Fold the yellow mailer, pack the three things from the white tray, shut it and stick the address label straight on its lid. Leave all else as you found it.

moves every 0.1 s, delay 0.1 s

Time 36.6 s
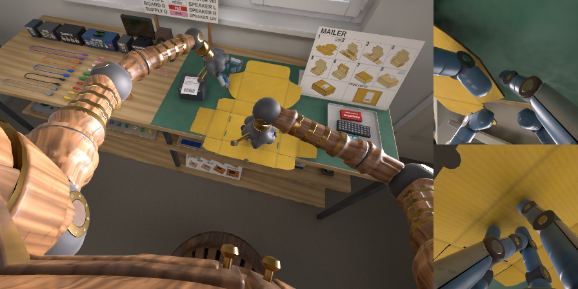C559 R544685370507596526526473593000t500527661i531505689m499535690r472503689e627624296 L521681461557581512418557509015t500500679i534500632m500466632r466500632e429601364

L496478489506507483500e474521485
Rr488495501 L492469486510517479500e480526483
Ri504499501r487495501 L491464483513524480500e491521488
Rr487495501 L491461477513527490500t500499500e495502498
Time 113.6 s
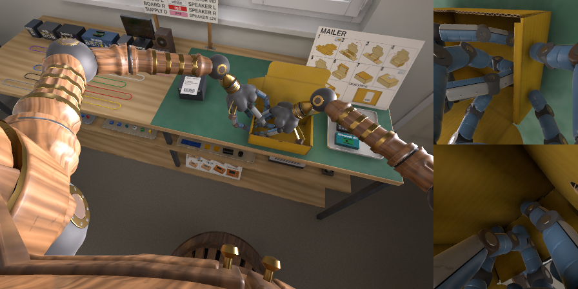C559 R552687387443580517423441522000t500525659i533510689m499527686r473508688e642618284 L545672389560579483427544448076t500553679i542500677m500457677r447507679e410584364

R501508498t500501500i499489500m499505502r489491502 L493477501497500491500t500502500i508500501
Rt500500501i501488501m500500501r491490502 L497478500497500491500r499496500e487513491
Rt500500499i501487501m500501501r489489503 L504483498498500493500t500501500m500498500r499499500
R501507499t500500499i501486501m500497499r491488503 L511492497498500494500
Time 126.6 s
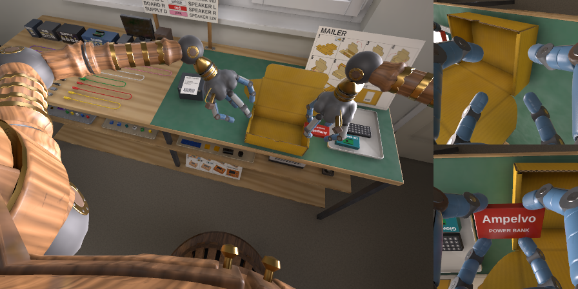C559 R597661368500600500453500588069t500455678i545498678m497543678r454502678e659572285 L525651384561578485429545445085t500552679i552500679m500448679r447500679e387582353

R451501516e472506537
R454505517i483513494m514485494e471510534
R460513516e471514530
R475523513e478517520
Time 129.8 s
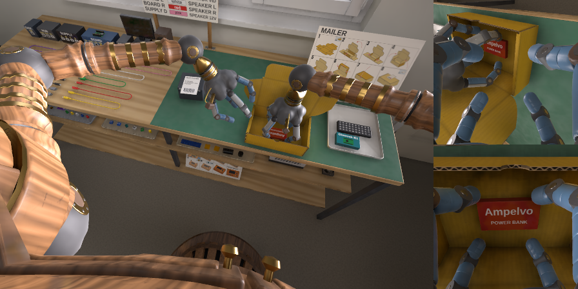C559 R569680380500600500453499588096t500443679i557501679m501558679r442499679e639586307 L525651383561578485429545445085t500552679i552500679m500448679r447500679e387582353

R506456489e511476495
R517461486
R530475484m500499500
R542489482e524492473
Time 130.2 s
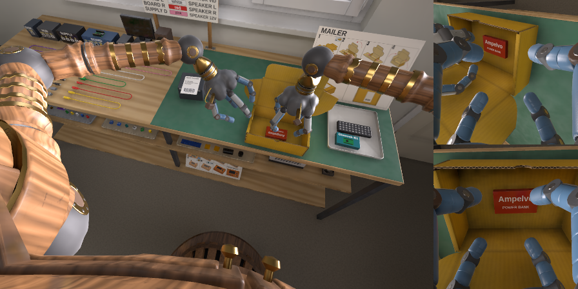C559 R573664377500600501453499588090t500445679i555500679m500555679r445500679e646575303 L525651383561578485429545445085t500552679i552500679m500448679r447500679e387582353

R547496481e525496468
R547498481e523496468
R546499481
R545498482
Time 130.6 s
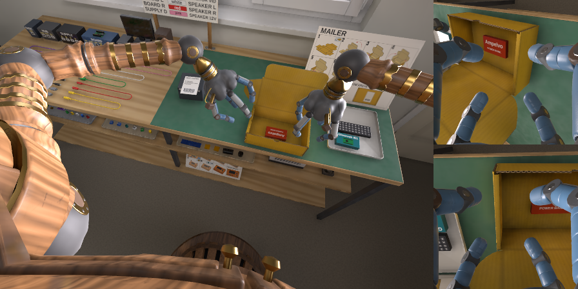C559 R594661368500600501452499588090t500445679i555500679m500555679r445500679e657572288 L525651384561578485429545445085t500552679i552500679m500448679r447500679e387582353

R542498484e515498472
R539499487e512497476
R538500488e510495479
R538500490t500499500i501500500m500501500r499500500
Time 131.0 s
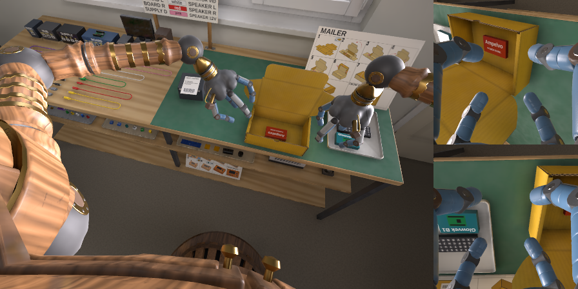C559 R613660362499600501452499588090t500445679i555500679m500555679r445500679e665571274 L525651384561578485429545445085t500552679i552500679m500448679r447500679e387582353

R537501502
R535504514
R534506520
R535506521e495502512
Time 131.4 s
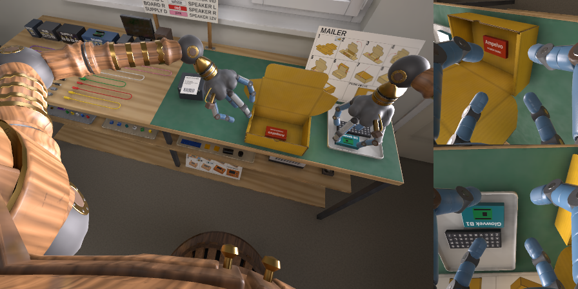C559 R627661363499600500452499588091t500445679i556500679m500555679r444500679e667570268 L525651384561578485429545445085t500552679i552500679m500448679r447500679e387582354

R536505520
R536504519
R535504519501499499500
R533504518
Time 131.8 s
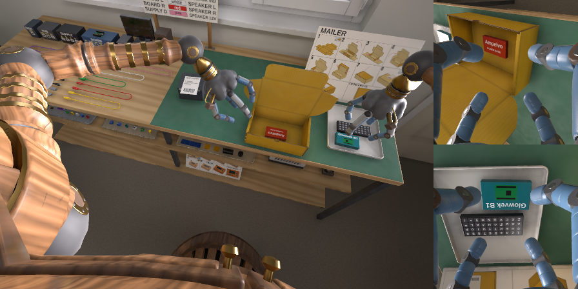C559 R643664372499600500452500588091t500445679i556500679m500556679r444500679e666572272 L525651384561578485429545445085t500552679i552500679m500448679r447500679e387582353

R519503511
R505500503
hold
R499498499
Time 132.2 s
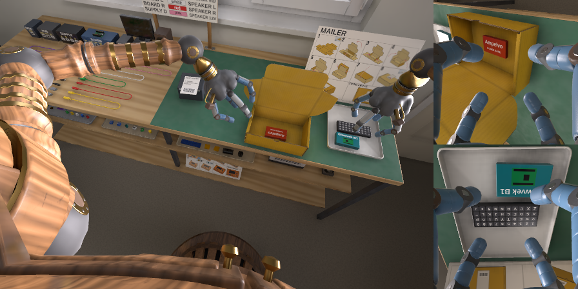C559 R653666377499600500452500587091t500444679i556500679m500556679r444500679e664574275 L525651383561578485429545445085t500552679i552500679m500448679r447500679e387582353

R500502502
R504516512e490509519
R508531522500499500500e483517528
R507536523e480522530
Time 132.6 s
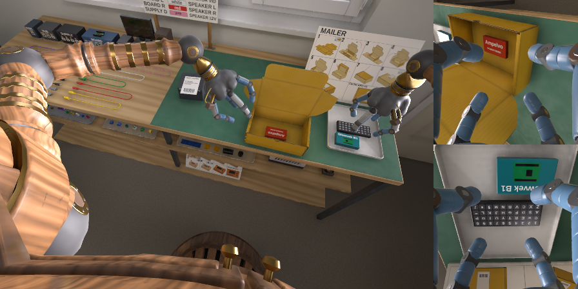C559 R654671381499600500451500587091t500444679i556500679m500556679r444500679e663575278 L525651384561578485429545445085t500552679i552500679m500448679r447500679e387582354

R505534517e482522523
R502525509
R500517502
R500509501
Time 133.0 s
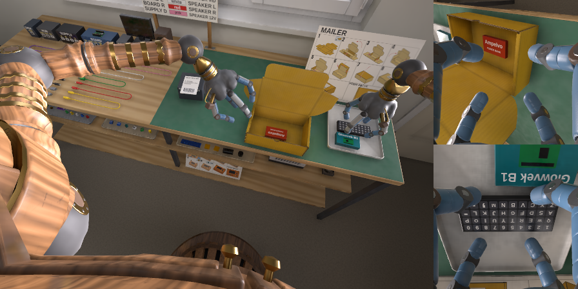C559 R656684387499600500451500587091t500444679i556500679m500556679r444500679e656583286 L525651383561578485429545445085t500552679i552500679m500448679r447500679e387582353

R500505503i498500500m500497500r503500500
R500503503i495500500m500495500r505500500
hold
Ri495500500m500495500r505500500
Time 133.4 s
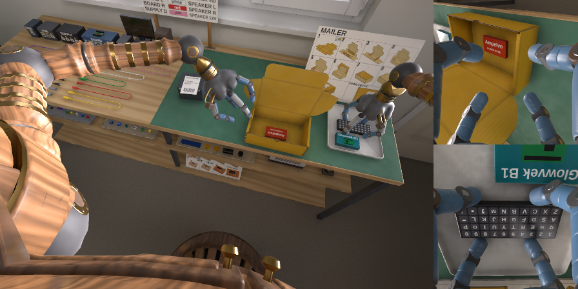C559 R657687389500600500451500587089t500444679i553500679m500553679r447500679e655586288 L525651383561578485429545445085t500552679i552500679m500448679r447500679e387582353

Ri501500500m500499500r505500500
Ri501500500
Rt500502499i497500499m501496499
Rt500508498i487500497m501488497r510500497
Rt500513497i480500494m500480494r518500494
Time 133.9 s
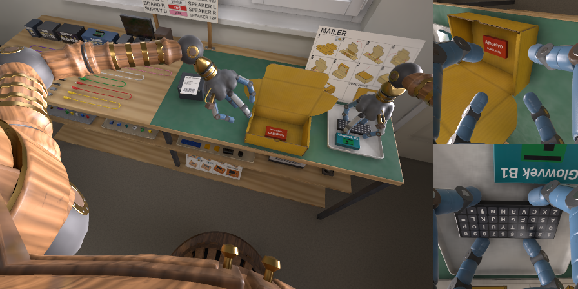C559 R657687389500600500451499587086t500445678i552499679m500551679r451500679e655586288 L525651383561578485429545445085t500552679i552500679m500448679r447500679e387582353

Rt500514496i479501493m500479493r520500493
Ri481504494m502481494r518498494
Ri483506495m505485495r516494495
Ri483508495m508488496r515491495
